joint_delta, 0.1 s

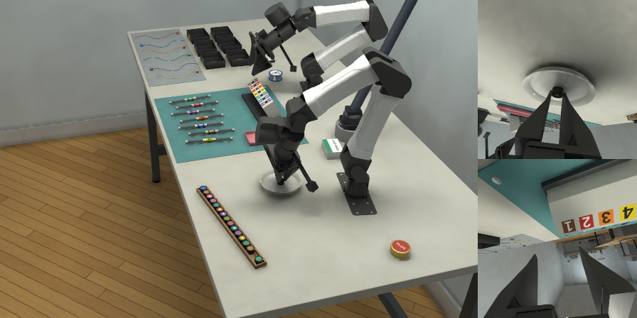R joints -3 -55 151 30 86 -4, 285 -303 106, 81 3 -59, -4 100 -1, 75. L joints 1 -16 141 45 62 -66, 265 251 22, 13 -47 -87, 94 33 -4, 20. Camera 531 1583 1011, -9 -82 -56, -100 10 1

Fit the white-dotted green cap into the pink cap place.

L500488500500501510498
